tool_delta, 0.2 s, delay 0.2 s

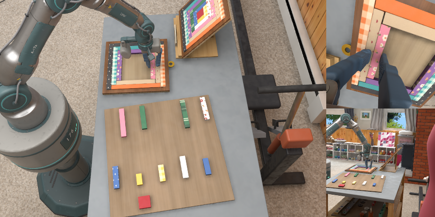R -100 1130 860, 5 100 0, -100 5 -4, 25. Base. Camera 1163, -3 88 48, 100 4 0

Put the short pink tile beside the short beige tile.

R533514453499500498503
